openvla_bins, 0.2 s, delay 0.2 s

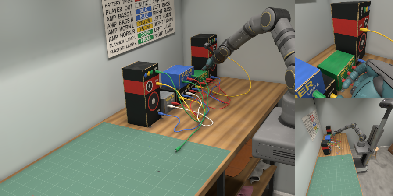R 278 -140 1783, -62 65 44, 39 -23 89, 8, tips 14 25 90, 15 54 92, 5 37 60. Base. Camera 664, -7 -93 -35

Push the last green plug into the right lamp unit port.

140 128 120 148 109 135 23 128 128 128 128 128 128 128 128 128 128 128 128
